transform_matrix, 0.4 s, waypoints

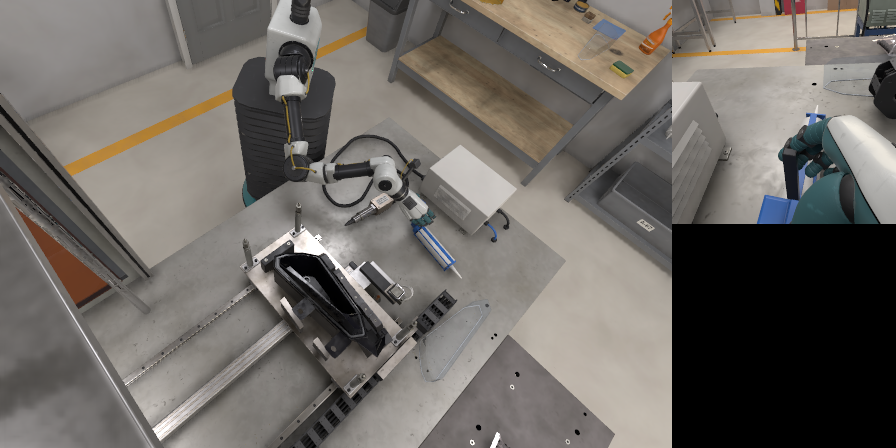R 593 -490 138, 50 43 -75, 65 -76 0, 64, tips 12 9 126, 21 88 126, 4 87 125, -13 87 121, -28 88 109. Base. Camera 271 -1245 1182, 2 51 -86, 98 16 11
matrix: 0.568 0.653 0.502 0.593 0.488 -0.758 0.434 -0.490 0.663 -0.002 -0.748 0.138; gripper: 0.064; thumb: 0.012 0.009 0.126; index: 0.021 0.088 0.126; middle: 0.004 0.087 0.125; ring: -0.013 0.087 0.121; little: -0.028 0.088 0.109
base: 0.000 0.000 0.000

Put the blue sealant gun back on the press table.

matrix: 0.702 0.381 0.602 0.609 0.284 -0.924 0.254 -0.485 0.653 -0.007 -0.757 0.141; gripper: 0.048; thumb: 0.018 0.025 0.124; index: 0.020 0.079 0.125; middle: 0.004 0.076 0.124; ring: -0.013 0.084 0.121; little: -0.028 0.086 0.109
